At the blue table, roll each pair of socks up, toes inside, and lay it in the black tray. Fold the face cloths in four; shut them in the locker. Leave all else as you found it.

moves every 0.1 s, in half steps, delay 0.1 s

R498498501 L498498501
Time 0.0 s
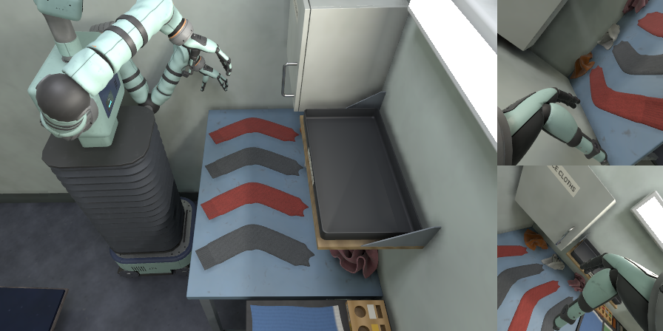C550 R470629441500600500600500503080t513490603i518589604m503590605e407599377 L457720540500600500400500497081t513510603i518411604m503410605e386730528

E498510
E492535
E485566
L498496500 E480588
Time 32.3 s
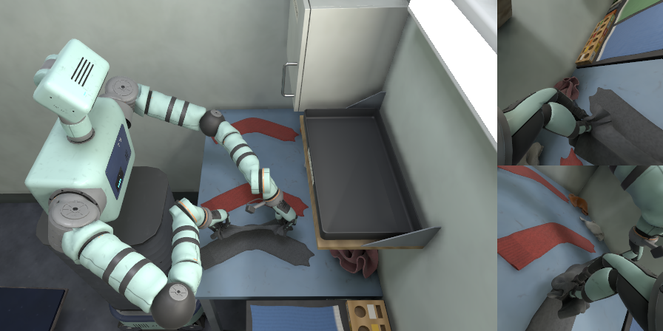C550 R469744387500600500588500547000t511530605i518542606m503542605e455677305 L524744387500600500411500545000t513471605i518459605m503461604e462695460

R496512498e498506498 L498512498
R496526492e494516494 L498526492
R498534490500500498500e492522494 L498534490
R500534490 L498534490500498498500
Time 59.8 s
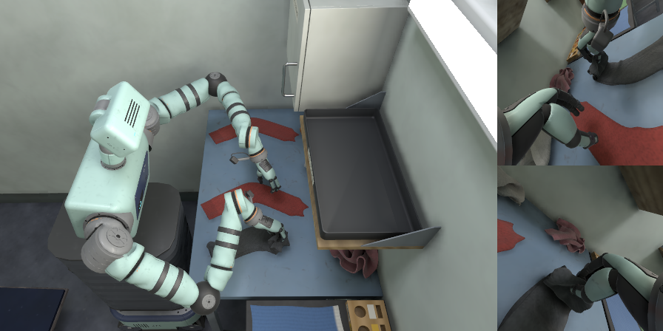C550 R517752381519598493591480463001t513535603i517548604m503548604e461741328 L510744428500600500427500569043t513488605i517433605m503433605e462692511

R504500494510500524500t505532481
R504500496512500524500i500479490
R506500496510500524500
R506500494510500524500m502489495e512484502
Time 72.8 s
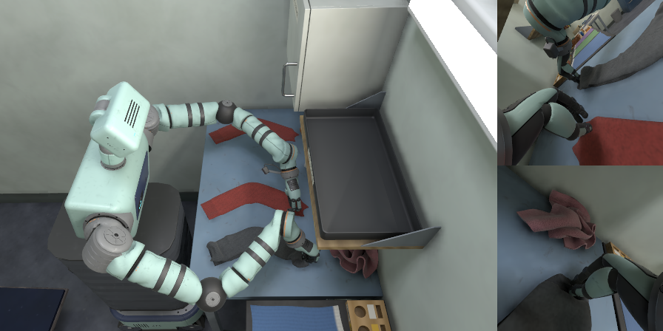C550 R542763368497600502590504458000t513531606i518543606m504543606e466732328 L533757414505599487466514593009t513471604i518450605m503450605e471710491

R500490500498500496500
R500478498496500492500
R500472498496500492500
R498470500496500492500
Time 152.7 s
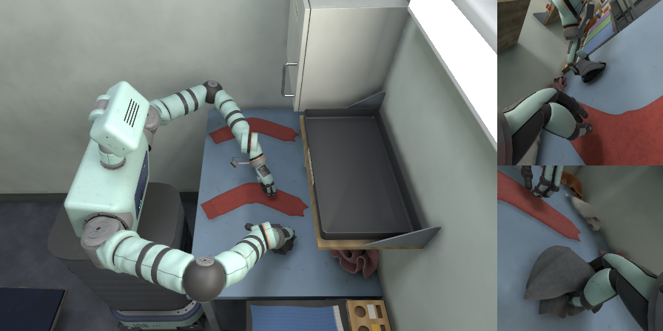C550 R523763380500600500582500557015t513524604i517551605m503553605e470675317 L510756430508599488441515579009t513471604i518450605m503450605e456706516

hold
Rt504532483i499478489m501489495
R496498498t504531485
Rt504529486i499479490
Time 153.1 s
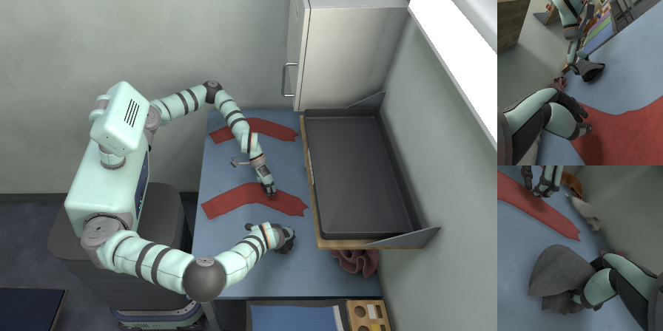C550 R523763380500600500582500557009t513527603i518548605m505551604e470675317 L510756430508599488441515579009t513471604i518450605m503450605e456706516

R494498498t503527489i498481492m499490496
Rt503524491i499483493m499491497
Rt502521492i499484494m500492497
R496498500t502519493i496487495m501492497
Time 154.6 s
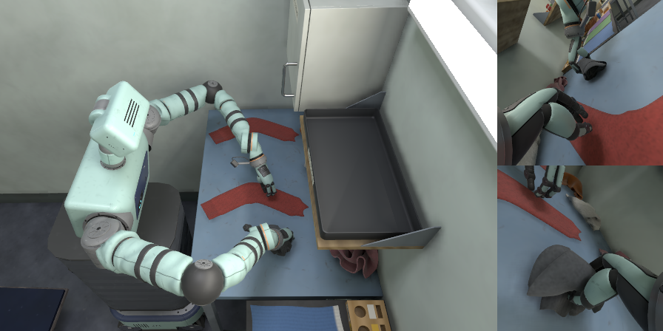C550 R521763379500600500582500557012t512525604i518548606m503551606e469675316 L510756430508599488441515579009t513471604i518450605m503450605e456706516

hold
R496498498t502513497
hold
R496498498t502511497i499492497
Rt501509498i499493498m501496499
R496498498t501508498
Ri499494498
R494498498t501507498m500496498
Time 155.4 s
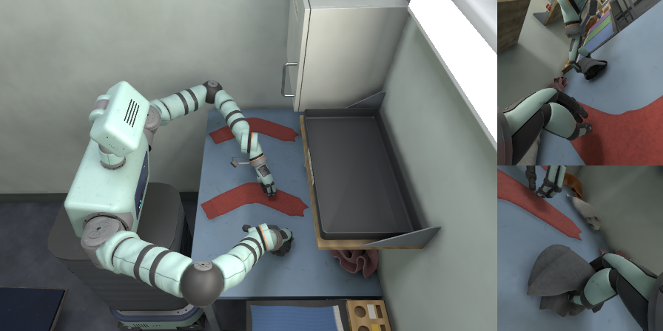C550 R521763379500600500582500557013t512524605i518549606m504551606e469675315 L510756430508599488441515579009t513471604i518450605m503450605e456706516

Rt501506499i499495498m500497498
hold
Rt501509498i499493498m500496498
Rt502513497i499491497m500495498
R498496500t502515496i499490497m500494498
R492484498500502498500
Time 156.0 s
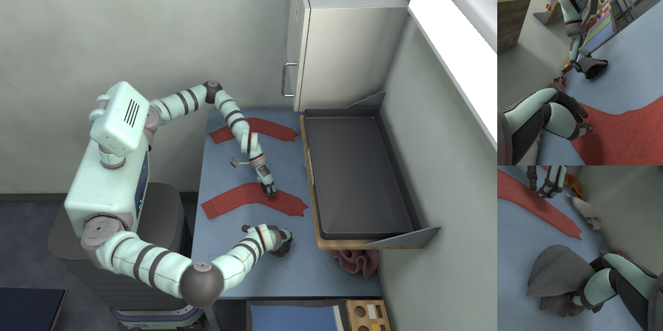C550 R520762379500600500582500557013t512524605i517549606m504551606e468675314 L510756430508599488441515579009t513471604i518450605m503450605e456706516

R486470496502504496500t502513497i500491497m500495498
R484464496504504496500t502511497i500492497e488482488
R484464494502504496500t502510498i500493498m500496499
R484466494502506498500t501508498i500494498m500497499
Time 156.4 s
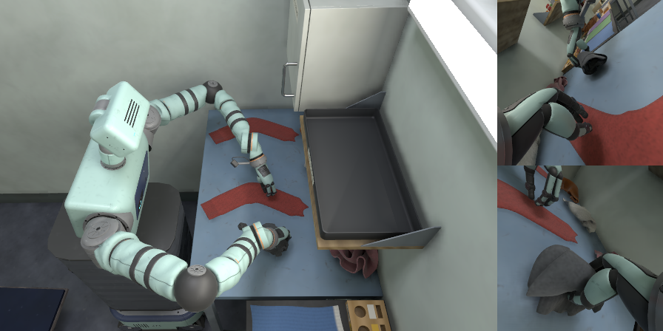C550 R518757378503600501584497555012t512524605i518549606m503550606e466673312 L510756429508599488441515579009t513471604i518450605m503450605e456706516

R484466496502504498500
R484466494502504496500t501507498i499495498
R482466494502504496500t501506499m500497499
R484464496502504496500
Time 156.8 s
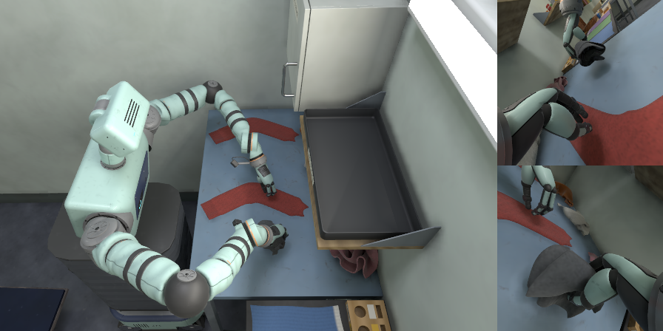C550 R515750377505600503585494552013t512524605i518549606m503551606e462669308 L510756430508599488441515579009t513471604i518450605m503450605e456706516

R486466496502504496500t502509498i500493498m500496498
R490480498502504498500t502511498
Rt502510498
Ri499493498
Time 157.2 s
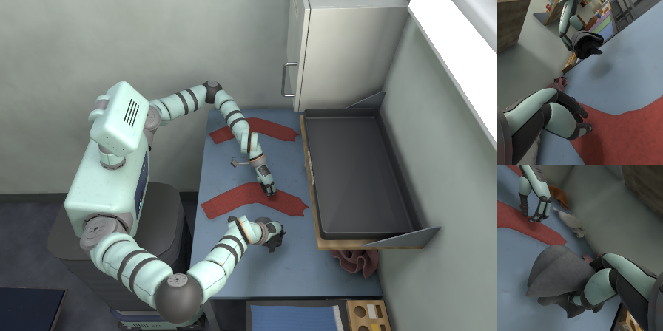C550 R513745376508600504587491549013t512524605i518549606m503551606e459667305 L510756429508599488441515579009t513471604i518450605m503450605e456706516

hold
Rt501508498i499494498
Rt501507499m500497499
Rt501506499i500495498
hold
Rt502506499
R498490500i499496499 L498490500
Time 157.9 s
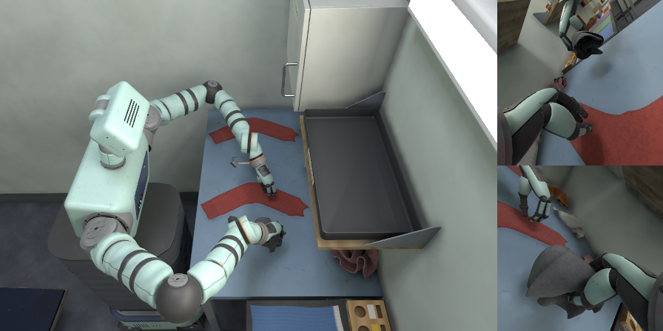C550 R513745376508600504587491549014t511523605i518549606m503551606e459667305 L510756429508599488441515579009t513471604i518450605m503450605e456706516

R496476500e496502492 L496476500500500498500e498488496
R496462498500500498500e492500486 L496462498e492476492
R496450498t501505499m501498499e488490490 L496450498e490464490
R494446500i500496499e488484494 L496446500e490460490
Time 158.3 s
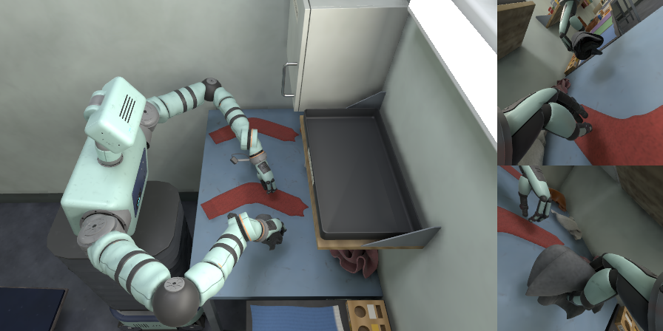C550 R513738376508600504587491549014t512523605i518550606m503551606e458666303 L510750429509599488441515579009t513471604i518450605m503450605e455703516

R496450500e490482496 L498450500e490462490
R500454500e492478500 L500454500e490462490
R500460500t501506499i500495499m500497499e492478502 L498460500e492464490
R498462500t501507499e494480502 L498462500e492466490
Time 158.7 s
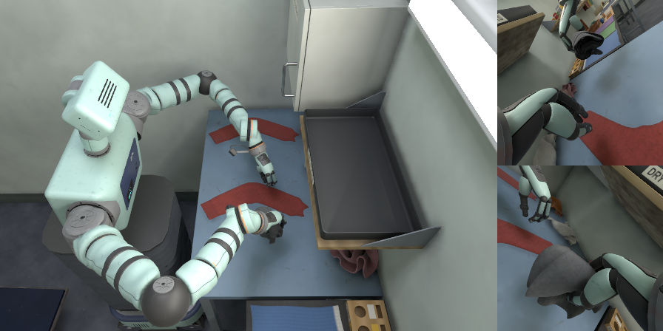C550 R513728376508600504587491549015t512523605i518550606m504551606e455661302 L510739429509599488441515579009t513471604i518450605m503450605e453693514

R498462500e494480502 L498462500e492466490
R498462500t501506499i499495498e494480502 L498460500e492466490
R498462500e494482502 L496462500e492468490
R498462500e494484500 L498462500e494468488
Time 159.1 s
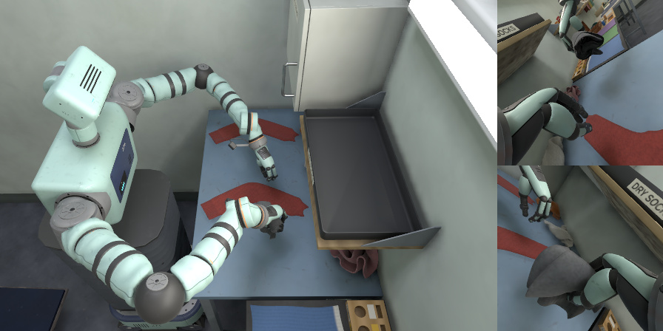C550 R513720376508600504587491549014t512523605i518549606m504551606e453656302 L510731429509599488441515579009t513471604i518450605m503450605e450685513

R498468500t501505499i500496499e494492500 L500468500e494472488
R500482500500500500500e496502500 L498482500e494484488
Re500512500 Le498498492
hold
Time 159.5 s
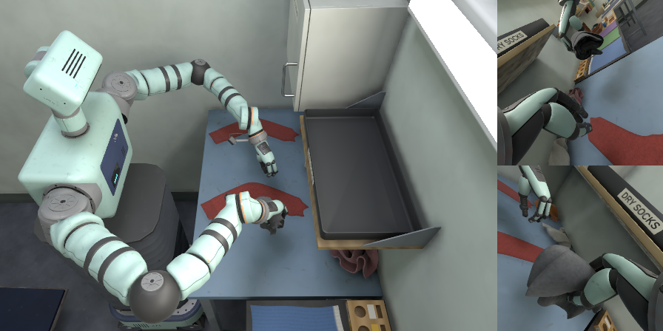C550 R513714376508600504587491549015t512523605i518550606m504551606e451654302 L510726429509599488441515579009t513471604i518450605m503450605e448679511

R498498500 L500498500
L500492500500500500500
Rt501505499
hold
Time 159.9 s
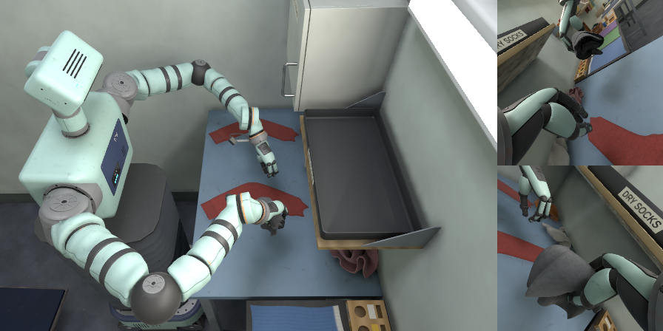C550 R513715376508600504587491549015t512523605i518550606m504551606e451655301 L510726429509599488441515579009t513471604i518450605m503450605e448679511

R498488498 L496496500
R500464496
R502442496502504498500
R502432494
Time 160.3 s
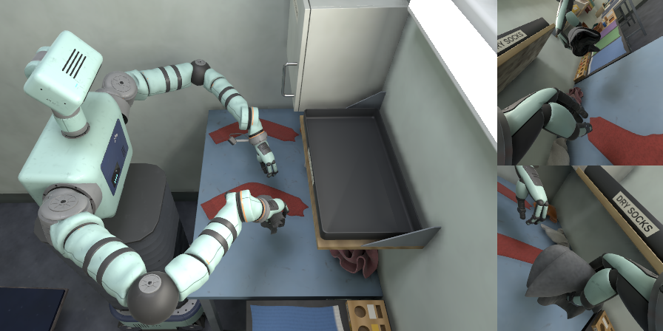C550 R513710376508600504587491549015t512523605i518549606m504551606e451653301 L510726429509599488441515579009t513471604i518450605m503450605e448679511

R502430494502504498500
R504430494502504496500
R504430494502504496500t501506499
R502430494502504498500
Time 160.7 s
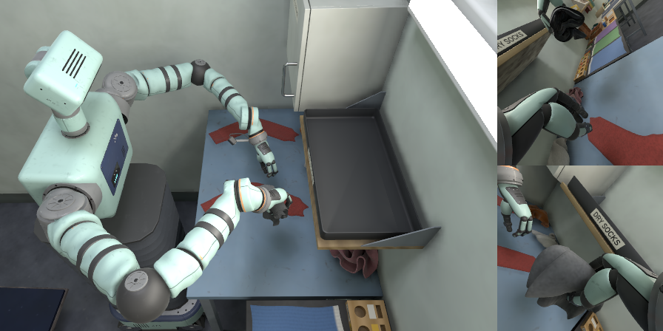C550 R515695374511599506588488546015t512523605i518549606m504551606e448646300 L510726429509599488441515579009t513471604i518450605m503450605e448679511

R502432494502504498500
R504432496502506496500
R506432496502506496500
R506432496500504496500
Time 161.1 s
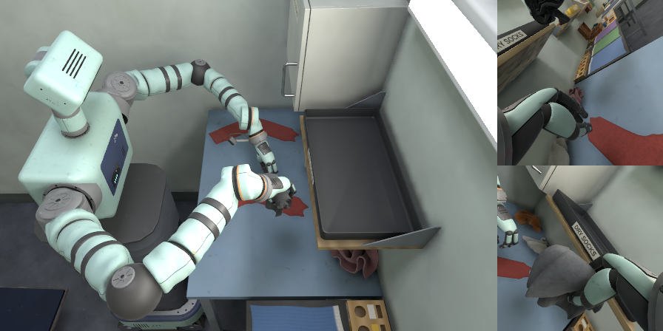C550 R516681373513599507589485542015t511523605i518549606m504551606e446640299 L510726429509599488441515579009t513471604i518450605m503450605e448679511

R506432498500504494500
R506432498502504494500
R506432496502506496500t501505499
R504432498502506496500
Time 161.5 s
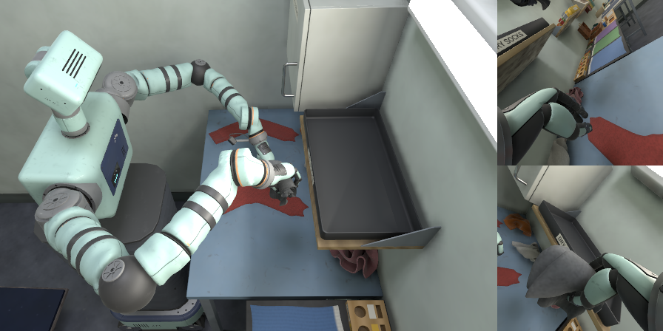C550 R518666372517598508590482539015t511523605i518549606m504551606e445635300 L510726429509599488441515579009t513471604i518450605m503450605e448679511

R510438500502504494500
R530462500
R550482500502502496500t502506499e524498530
R560492502502504496500i499495499
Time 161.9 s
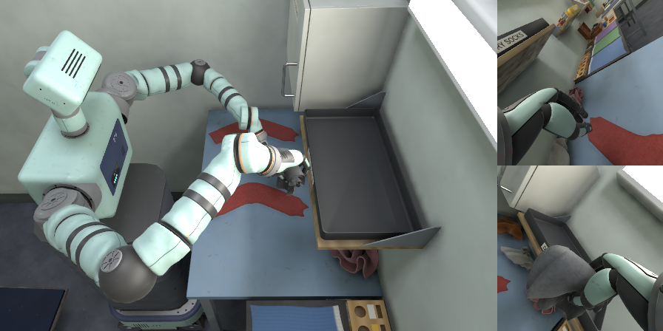C550 R523656372519598508591479537014t511523605i518549606m504551606e446631303 L510726429509599488441515579009t513471604i518450605m503450605e448679511

R560492502500504496500t502507499
R558492502500502496500
R558492502502502494500t502506499
R558494502502504494500
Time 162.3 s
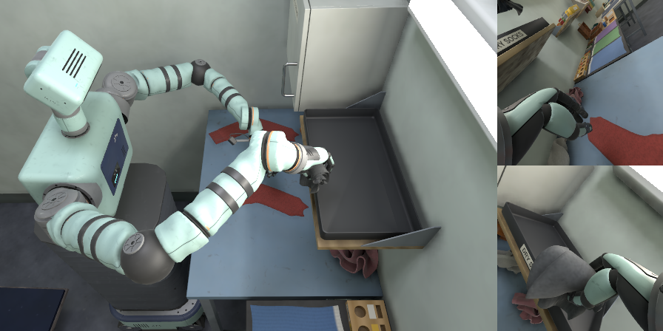C550 R538655373521597509591477535014t511523605i518549607m504551606e452632311 L510726429509599488441515579009t513471604i518450605m503450605e448679511

R550494502i500496498
R528494500500502496500t501505499
R508496500
Ri500496499
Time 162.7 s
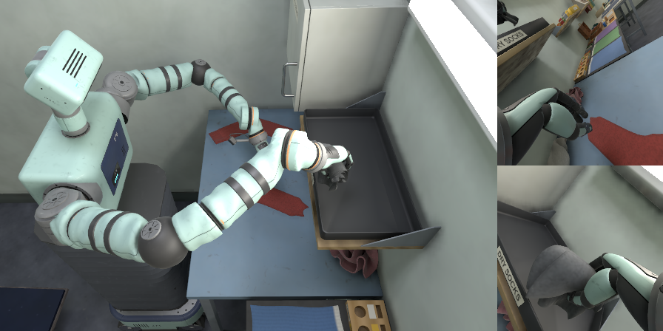C550 R547654373523597509591475533014t511523605i518549606m504551606e457634319 L510726430509599488441515579009t513471604i518450605m503450605e448679511

R496498498t502506499i500495499
Rt502508498i500494498m500496498
hold
Rt501507499 E499497
Ri499495499m500497499 E493480
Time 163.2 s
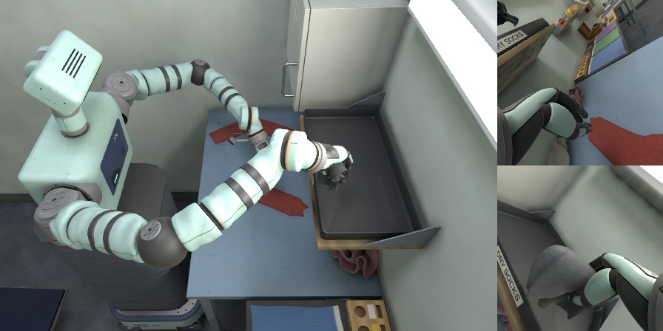C550 R547654373524597509591475533013t512524605i518549606m504551606e457635319 L510726429509599488441515579009t513471604i518450605m503450605e448679511

E485455
E479436
E479437
E486458
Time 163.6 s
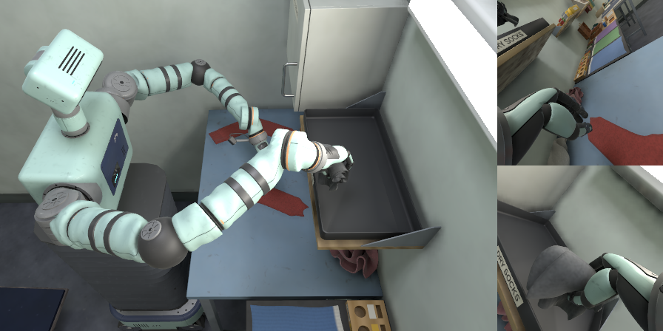C550 R547655373524597509591475533013t511523605i518549606m504551606e457635319 L510726429509599488441515579009t513471604i518450605m503450605e448679511

hold
hold
hold
hold
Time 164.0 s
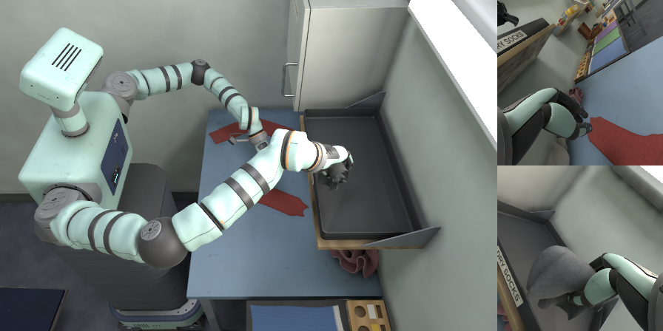C550 R547655373524597509591475533014t511523605i518549606m504551606e457635319 L510726429509599488441515579009t513471604i518450605m503450605e448679511

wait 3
Rt502506499i500495498
hold
Rt502505499i500496499
Rm500497499
hold
R504502500t501505499i499496499
R516510498500502500500
R524514496500506502500
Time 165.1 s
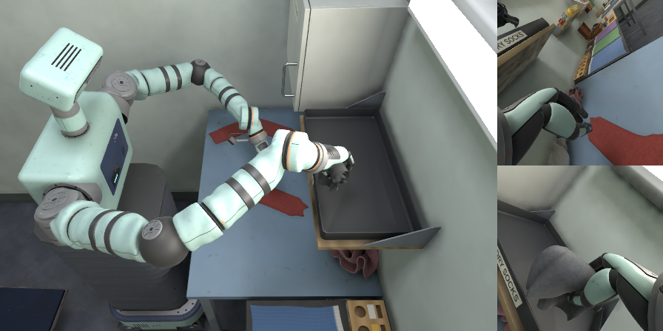C550 R548655373524597509591475533014t511523605i518549607m503551606e457635319 L510726429509599488441515579009t513471604i518450605m503450605e448679511

R524516498
R522516498500504500500
R522514496500506500500
R516518496
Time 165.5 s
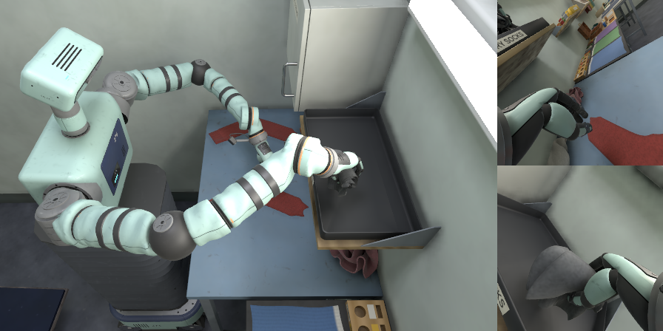C550 R554660372523597508592476530014t511523605i518549607m503551606e460638324 L510726429509599488441515579009t513471604i518450605m503450605e448679511

R506522499498502502500
R500522500498502502500
R500522500
R500522500500502502500
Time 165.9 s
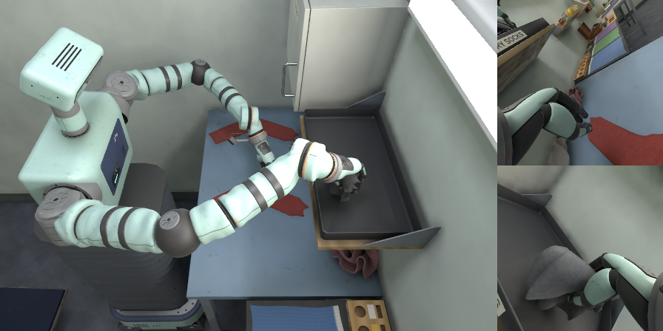C550 R556665372521597507593478528014t511523605i518549607m503551606e461640327 L510726429509599488441515579009t513471604i518450605m503450605e448679511

R500522500498502504500
R504518500498502502500
R508510501500504500500
R510506503
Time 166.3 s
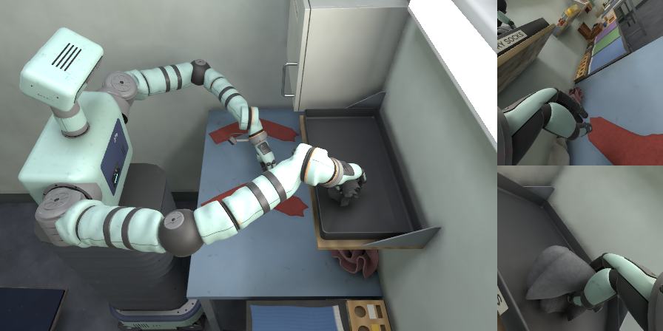C550 R558670372520598506594480527014t511523605i518549607m503551606e462643328 L510726429509599488441515579009t513471604i518450605m503450605e448679511

R513506505
R512506503500502498500
R512506503500504498500
R512506503
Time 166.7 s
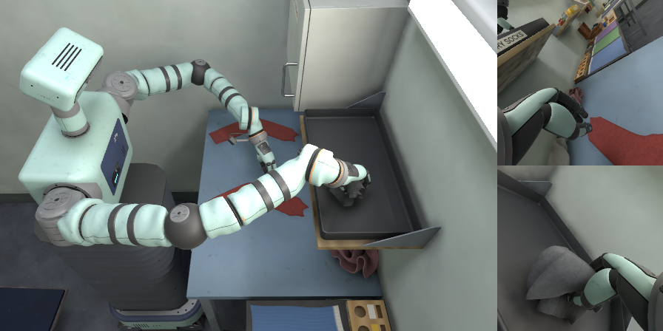C550 R561672373520598506595479525014t511523605i518549607m503551606e464644333 L510726430509599488441515579009t513471604i518450605m503450605e448679511

R510506503500502500500
R508506501500502498500
R508506501
R508506501502500496500
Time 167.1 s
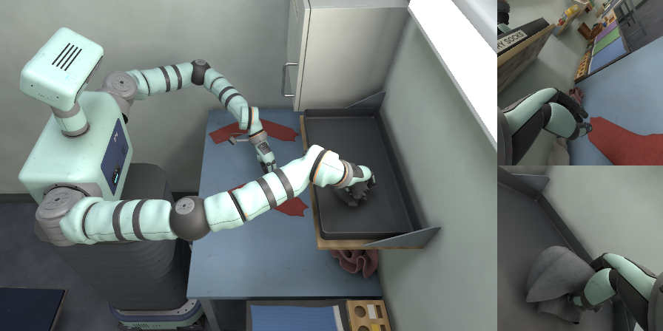C550 R565674374521598505595479524014t511523605i518549607m503551606e465646338 L510726430509599488441515579009t513471604i518450605m503450605e448679511

R508504501501500494500
R504502502
hold
hold
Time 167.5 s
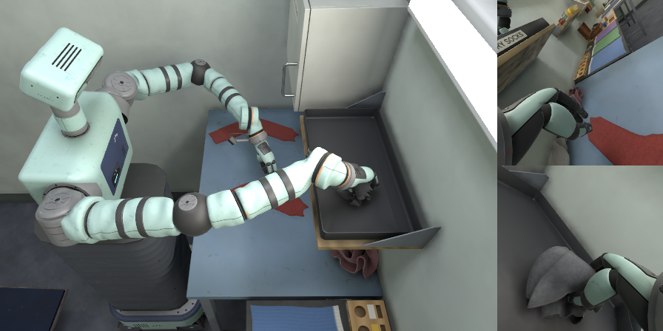C550 R567675375523597506594476524014t511523605i518549607m503551606e466648342 L510726430509599488441515579009t513471604i518450605m503450605e448679511

hold
hold
R494498499
R492498499
hold
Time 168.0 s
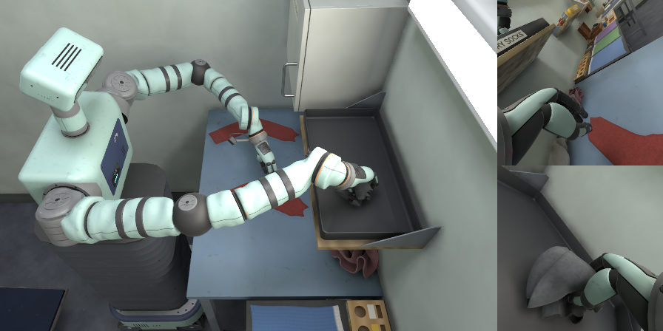C550 R567675375523597506594476524014t511523605i518549607m503551606e466648341 L510726430509599488441515579009t513471604i518450605m503450605e448679511

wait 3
Rt502502500i500500499m500501500
R494496499t502489502i501514502m500514502
Rt502476500i500530500m500526500
Rt501473499i500533499m500529499
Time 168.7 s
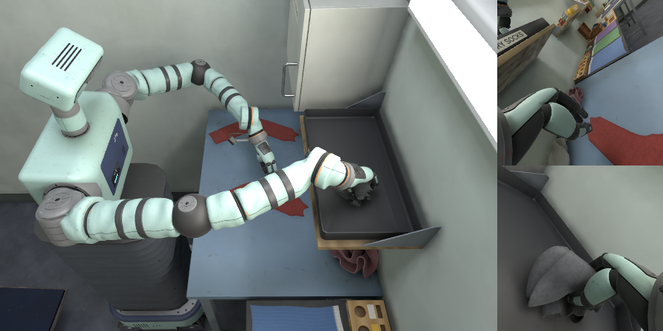C550 R567675375523597506594476524020t511521606i518552607m503554607e466648340 L510726430509599488441515579009t513471604i518450605m503450605e448679511

Rt501474497i499524497
Rt501477496m500512498
Rt501480495i500503499
Rt501483495
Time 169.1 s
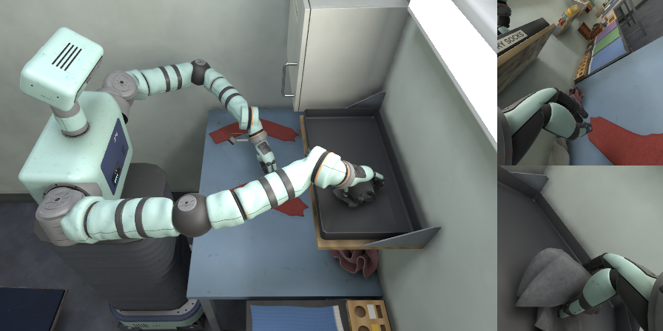C550 R567675375523597506594476524072t512499606i518585606m503583606e466648341 L510726430509599488441515579009t513471604i518450605m503450605e448679511

hold
R496500498
Rt501495498
R494498499t501497499
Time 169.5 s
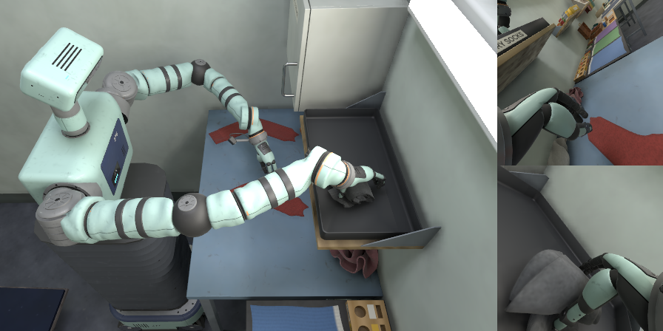C550 R567675375523597506594477524080t513487602i518585605m503585605e466648341 L510726430509599488441515579009t513471604i518450605m503450605e448679511

Rt501499500
Rt501501501
R496496498t500503501
Rt500504501
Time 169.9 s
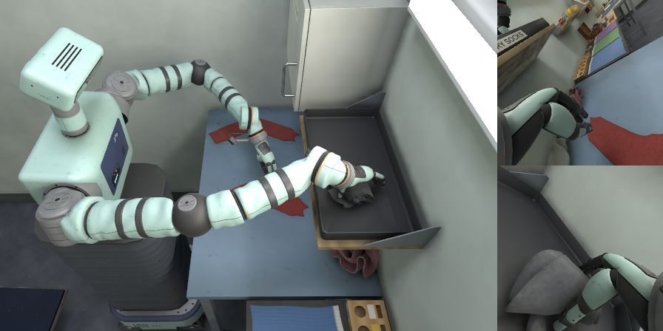C550 R566675375523597506594476524080t513486602i518585605m503585605e466648341 L510726430509599488441515579009t513471604i518450605m503450605e448679511

Rt500505502
R494496499t500505502
Rt500505502
R494494497t500505501
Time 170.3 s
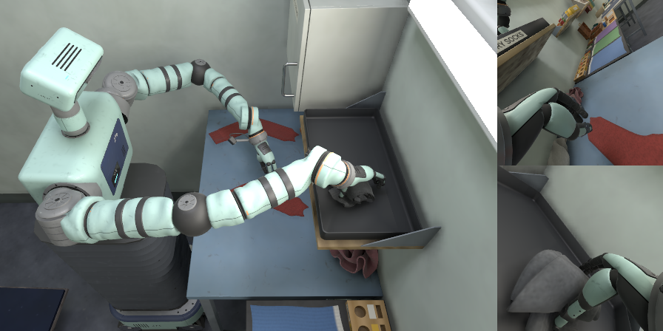C550 R567674375523597506594476524080t513490603i518585605m503585605e466648341 L510726430509599488441515579009t513471604i518450605m503450605e448679511

R494494499500500502500t500504501
Rt499502500
R494496499t499499500
hold
